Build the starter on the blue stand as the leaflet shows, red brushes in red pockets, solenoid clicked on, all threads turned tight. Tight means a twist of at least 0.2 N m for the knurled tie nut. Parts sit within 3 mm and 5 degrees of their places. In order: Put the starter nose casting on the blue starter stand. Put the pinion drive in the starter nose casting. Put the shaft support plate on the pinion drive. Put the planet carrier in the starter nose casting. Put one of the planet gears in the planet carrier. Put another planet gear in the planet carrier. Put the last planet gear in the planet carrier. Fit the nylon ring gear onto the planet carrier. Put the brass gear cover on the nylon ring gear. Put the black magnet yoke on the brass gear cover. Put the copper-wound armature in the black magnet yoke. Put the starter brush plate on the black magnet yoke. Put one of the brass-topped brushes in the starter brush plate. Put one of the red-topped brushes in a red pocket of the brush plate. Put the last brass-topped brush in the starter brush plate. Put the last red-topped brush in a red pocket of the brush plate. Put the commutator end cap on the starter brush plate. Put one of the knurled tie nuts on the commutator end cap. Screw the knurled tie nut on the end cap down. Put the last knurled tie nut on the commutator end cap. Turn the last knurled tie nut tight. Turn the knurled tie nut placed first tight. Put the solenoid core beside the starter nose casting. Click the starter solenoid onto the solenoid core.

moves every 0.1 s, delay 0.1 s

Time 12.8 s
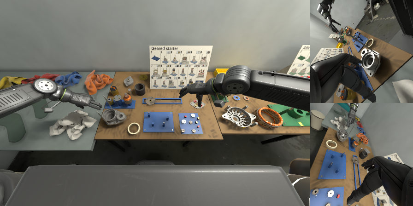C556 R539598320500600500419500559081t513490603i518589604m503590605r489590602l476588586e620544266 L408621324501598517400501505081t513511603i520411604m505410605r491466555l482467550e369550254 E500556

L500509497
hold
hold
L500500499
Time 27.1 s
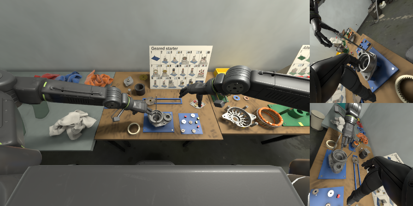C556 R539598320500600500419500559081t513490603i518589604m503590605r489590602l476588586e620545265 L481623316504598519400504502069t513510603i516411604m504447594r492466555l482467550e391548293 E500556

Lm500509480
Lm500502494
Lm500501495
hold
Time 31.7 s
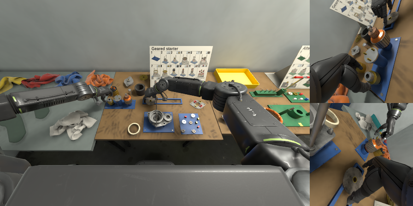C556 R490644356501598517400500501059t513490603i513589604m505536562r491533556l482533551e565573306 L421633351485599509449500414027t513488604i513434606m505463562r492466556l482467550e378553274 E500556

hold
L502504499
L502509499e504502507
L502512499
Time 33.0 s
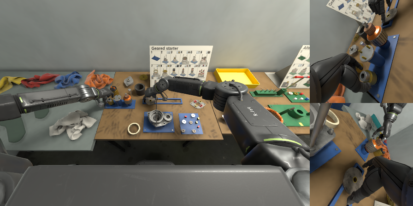C556 R490644356501598518400500501059t513490603i513589604m505536562r491533556l482533551e565573306 L422637351485599509449500414026t513487605i513435606m505463562r492466556l482467550e379554276 E500556

R501499499 L501500499500500501500t500489500i500511500
Lt500499500i500506500
Lt500498499i500504499r500500499
Lt500491498i501509497m500500499r500500498l500500499
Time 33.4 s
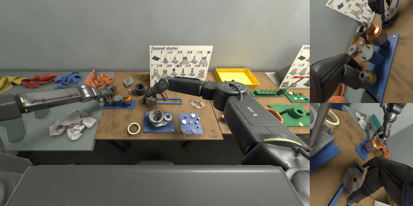C556 R490644356501598518400500501059t513490603i513589604m505536562r491533556l482533551e565573306 L422638351484598509449500414014t513480605i513444606m505463562r492466556l482467550e379554276 E500556

Lt501484496i502515495m500500497r500500497l501500498
Lt501482494i502516494
Lt501480494i502518494m500500497r500500498l501499498
Li503518494m500500497r500500498l501500498
L501496499r500500498
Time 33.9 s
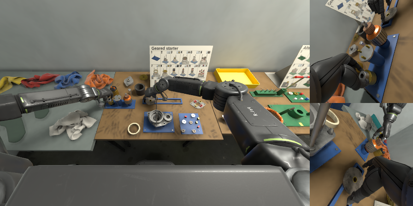C556 R490644356501598517400500501059t513490603i513589604m505536562r491533556l482533551e565573306 L422638351484598509449499414011t513478604i513446605m505463559r492466553l482467548e379554276 E500556

L501488499t501480494i503519493m500500497r500500498l500500498
L500479497r500500498l500500498
L495471488m500500498r500500498
L489469475m500500498r500500498l500499498
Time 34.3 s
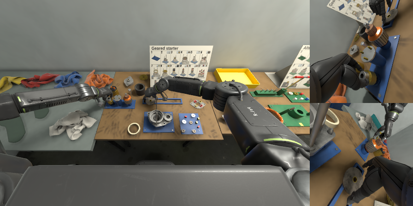C557 R490644356501598517400500501059t513490603i513589604m505536562r491533556l482533551e565573305 L422635351484598509449500414011t513478604i513446605m505463556r492466551l482467545e378553275 E500556

L489475460500502500500m500500498r500499498
L494484449500504500500
L512490448500510500500
L531491452500515500500m500499499r500499499l500499499
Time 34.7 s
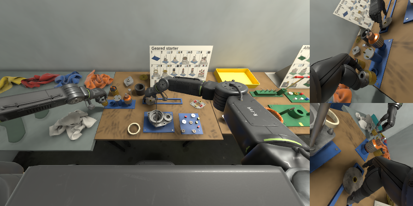C556 R490644356501598517400500501059t513490603i513589604m505536562r491533556l482533551e566573306 L418626340484598510447500415011t513478604i513446605m505463554r492466548l482466544e372550262 E500556

L545490458499519500500
L551489461499521500500
L554489465499522500500e502497511
L556488467500522499500r499499499e506497519
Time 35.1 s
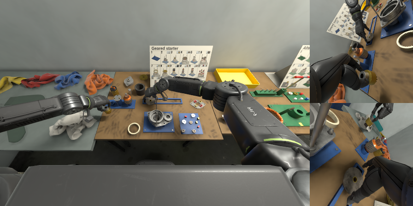C556 R490644356501598517400500501059t513490603i513589604m505536562r491533556l482533551e565573306 L430623324486598512431500427012t513478604i513446605m505462553r492465548l482465543e370550256 E500556

L558488472500521499500
L560488477499521499500
L562488483499521500500
L563488489499521500500
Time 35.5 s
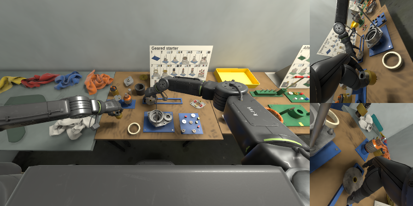C556 R490643356501598518400501501059t513490603i513589604m505536562r491533556l482533551e565573306 L450619315490598516415500447012t513478604i513446605m505462553r491464547l482465543e372549264 E500556

L563488496500521500500e536492560
L563488501500521499500e541488558
L563488505500521499500
L563489507500521499500
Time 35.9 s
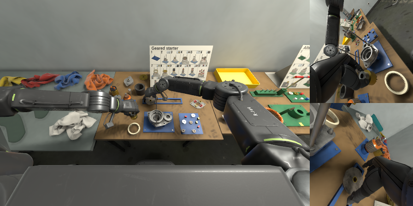C556 R490644356501598517400501501059t513490603i513589604m505536562r491533556l482533551e565573306 L472615313494598517404499471012t513478604i513446605m505462553r491464547l482465543e384547284 E500556

L562491508500521499500
L559497508501519499500
L542516505501513499500e543504528
L523533502e527519517
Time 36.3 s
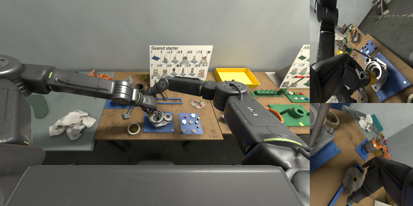C556 R489643356501598517400500501059t513490603i513589604m505536562r491533556l482533551e565572305 L494613315499599517400499496012t513478604i513446605m505462553r491464547l482465543e402542300 E500556

Re499502499 L507537500e513526507
L501529499
L499517499
L500509499
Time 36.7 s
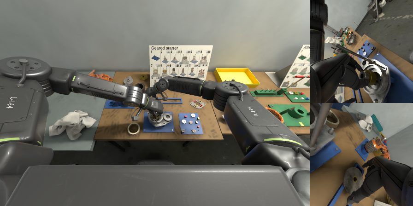C557 R489643356501598518400500501059t513490603i513589604m505536562r491533556l482533551e565573305 L500624316500598518400500501012t513478604i513446605m505462553r491464547l482465543e409549305 E500556

hold
hold
hold
hold
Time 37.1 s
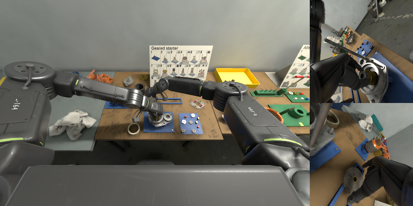C556 R489643356501598518400500501059t513490603i513589604m505536562r491533556l482533551e565573305 L500626316500598518400500501012t513478604i513446605m505462553r491464547l482465543e409552305 E500556

hold
hold
hold
L499499498
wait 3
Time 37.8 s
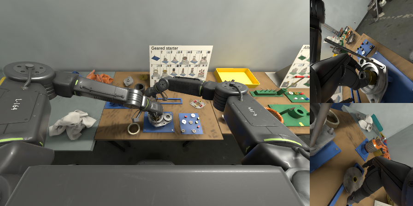C556 R489644356501598517400500501059t513490603i513589604m505536562r491533556l482533551e565573305 L499626316500598518400500501012t513478604i513446605m505462553r491464547l482465543e409552304 E500556

hold
L501500499
L501501498
L501501497501501500500
hold
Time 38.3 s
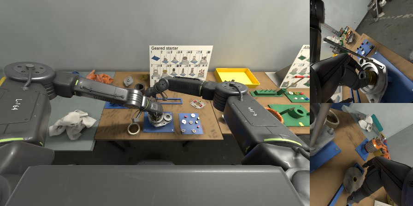C556 R489644356501598518400500501059t513490603i513589604m505536562r491533556l482533551e565573305 L499627316500598518400500501012t513478604i513446605m505462553r491464547l482465543e409552304 E500556

L501500498
L501502499
L501504499
L500506499
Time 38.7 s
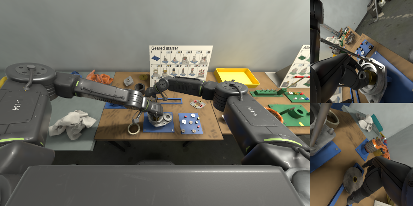C556 R489643356501598518400500501059t513490603i513589604m505536562r491533556l482533551e565573305 L500627316501598519400500502012t513478604i513446605m505462553r491464547l482465543e409553304 E500556

L500506499
L500506499
L500506498
L500506498
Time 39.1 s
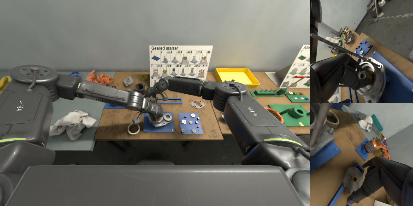C556 R489644356501598518400500501059t513490603i513589604m505536562r491533556l482533551e565573305 L500630316501598519400500502012t513478604i513446605m505462553r491464547l482465543e409554304 E500556

L500505499
L500505499
L500506499
L501506498
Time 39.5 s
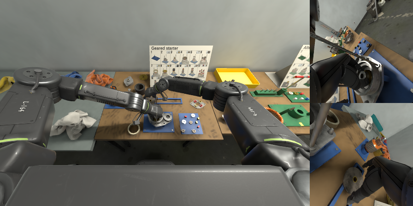C556 R489643356501598518400500501059t513490603i513589604m505536562r491533556l482533551e565573305 L499632316501598519400500502012t513478604i513446605m505462553r491464547l482465543e410556304 E500556

L501506499
hold
L500502499
L500499499
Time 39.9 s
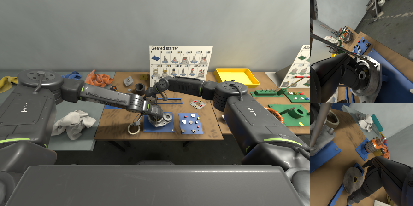C556 R489643356501598518400500501059t513490603i513589604m505536562r491533556l482533551e565573306 L500634316501598519400500502012t513478604i513446605m505462553r491464547l482465543e410558304 E500556

hold
hold
hold
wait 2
R500503498 Lt501490497i502510497
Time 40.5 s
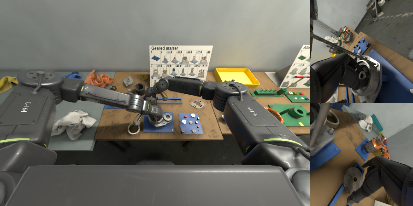C556 R489643356501598518400500501059t513490603i513589604m505536562r491533556l482533551e565573305 L500634316501598519400500502012t513478604i513446605m505462553r491464547l482465543e410558304 E500556

R500508497 L500499499t500501500i500501500
R500511497 Li500499500
R500510498 Lt500501500i500498500
R500506499 Lt500501500i500498500
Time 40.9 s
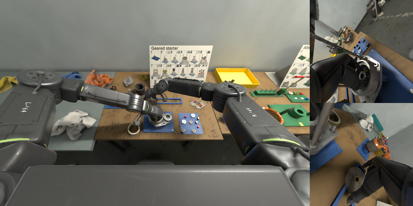C556 R489646355501598517400500501059t513490603i513589604m505536562r491533556l482533551e565574305 L499634316501598519400500502014t513480605i513445606m505462553r491464547l482465543e410558304 E500556

Lt500502500i500497500
Lt500507500i500491500m500501504r500501503l500501503
Ri500499500 Lt500508500i500490500m500500505
L501498499t500509500i500488500m500500505r500501506l500502505
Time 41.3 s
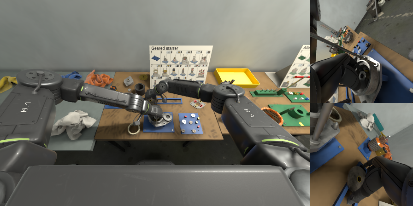C556 R489648355500598517400500501059t513490603i513589604m505536562r491533556l482533551e564575305 L499634316501598519400500502015t513480604i513444605m505463553r491464547l482465543e410558304 E500556

L501497498t500510500i500487500m500500504r500501504l500500503
L501492498t500510500i500487500m500500503r500500503l500500503
L501486498t501510500i500488500r500500502
L501478498t501509500i500489500m500500503
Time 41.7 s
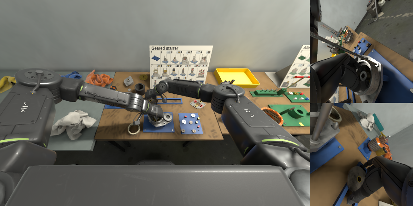C556 R489648355500598517400500501059t513490603i513588604m505536562r491533556l482533551e564576305 L500633316501598519400500502020t512483604i513439605m505463559r491466553l481466548e410557304 E500556

L501472498t501508500l501500501
L500473499t500497500i500501500r500501502l501501501
Ri500499500 L500479499t500486500i500512500m500500499r500501500l501501500
L500488499t501479498i501520498m500500497r500500498l500500498
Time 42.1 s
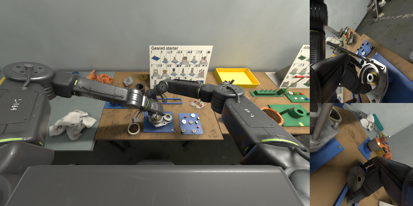C556 R489648355500598518400500501059t513490603i513588604m505536562r491533556l482533551e564575305 L500624316501598519400500502033t513491604i513429605m505463562r491466554l482467549e408551304 E500556

Ri500497500 Lt500498500i500503500m500500501r500500501l500500501
Ri500496501 L501498499i500497501m500500501r500500501
Ri500495502 Ll500500501
Ri501494502 Lm500500501l500500501
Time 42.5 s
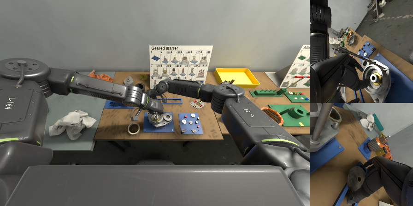C556 R489648355500598518400500501059t513490603i513587603m505536562r491533556l482533551e564575305 L499621316501598519400500502018t513481604i513439605m505463562r491466555l482467550e408549304 E500556

Ri501492502
Ri501492502
R501501499500501500500t500508501i500490502 L500497499t500503501i500497500l501500500
R501502499t500509501i500492501 L500487499t500509501i500491500
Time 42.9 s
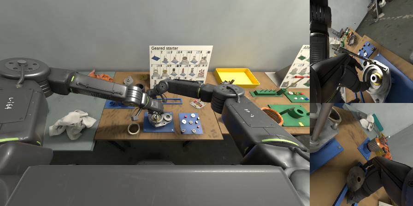C556 R489647355500598518400500501056t513491603i513583605m505536562r491533556l482533551e564575305 L500621316501598519400500502023t513485604i513437606m505463562r491466555l482467550e408549304 E500556

R502503499t500509501i500494500 L500473499t500513501i500487500
Rt500503501i500501500 L500457499t500510500
Rt500512501i500492501m500500499r500501499l501500499 L500445499e496459494
R500500499t501521501i501481501m500500497r500500497l501500498 L501437499e497455492
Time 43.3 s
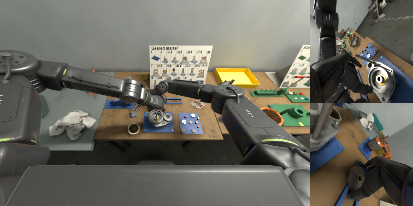C556 R490648355500598517400500502048t513497604i513580605m505536562r491533556l482533551e564576304 L499611316501598519400500502041t513497605i513424606m505463563r491466555l482467550e407543304 E500556

Rt501526500i501473500 L499435499
Rm500500497l501500498 L494437502
R500499499t501525499i501474499m500500497r500500498l501500498 L487443505499498500500
Ri502474499r500500498 L482455509499493500500
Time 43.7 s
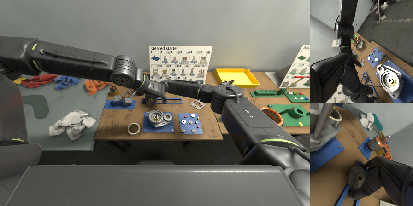C556 R489649355500598517400500502045t512500605i512578606m505536559r491533553l483533548e564576305 L498589316501598519400500502042t513498605i513423606m505463563r491466555l482467550e404529300 E500556

R500495499m500500497r500500498l500500498 L478468512499487499500
R500487499r500500498l500500498 L475479514500482499500e482489481
R500475499 L472485514500479500500
R500461499m500500498r500500498l500501498 L471490514500477500500
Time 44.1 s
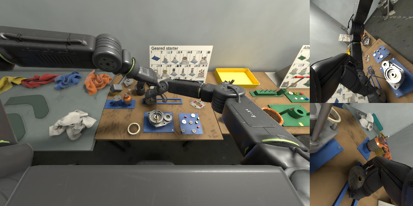C557 R489646355500598517400500502045t513500605i513578606m505536556r492533551l482533546e565575305 L490577321499598518401501485042t513498605i513423606m505463563r491466555l482467550e398523293 E500556

R501449499e512471507 L470494515499477500500
R502442498e513466507 L470499516499477500500
R508441497499500500500m500501499r500501499l500501499e517466504 L470502516500478500500
R518445492e525469499 L470506516500477500500
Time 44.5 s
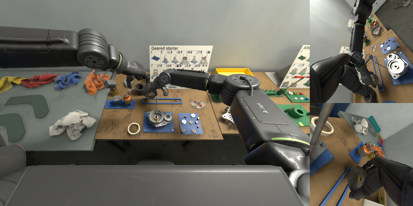C556 R490629355500598518400500502045t513500605i513578606m505536554r492533549l482534544e569566307 L479576327494599516409501458042t513498605i513423606m505463563r491466555l482467550e391522287 E500556

R532454488 L471509515500477500500
R544471483 L472512514500477500500
R552487478m500501499r500501499l500501499 L473515514500478500500
R552500470 L475518514500478500500
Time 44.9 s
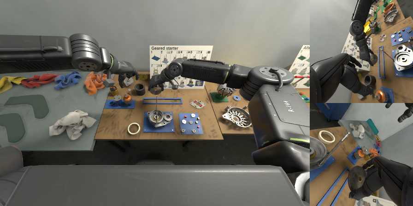C556 R501614351500598518400500502046t513500605i513578606m505537553r492534548l482534544e581556304 L468579333491599513424502435042t513498605i513423606m505463563r491466555l482467550e387524283 E500556

R546505461e545497471 L476521513500478500500
R533507451e540495471 L477522512500477500500
R520507444r500501499 L477524511500477500500
R508507440 L478526510500477500500
